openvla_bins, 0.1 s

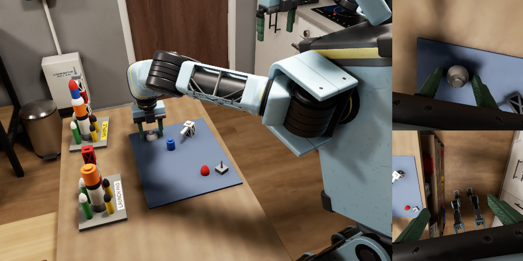R 253 -314 1137, 6 81 58, 85 -34 39, 110. L -159 14 1274, 4 82 58, 96 -19 19, 56. Base. Camera 768, -6 -81 -58

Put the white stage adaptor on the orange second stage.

128 128 128 128 128 128 255 128 128 128 128 128 128 37 128 128 128
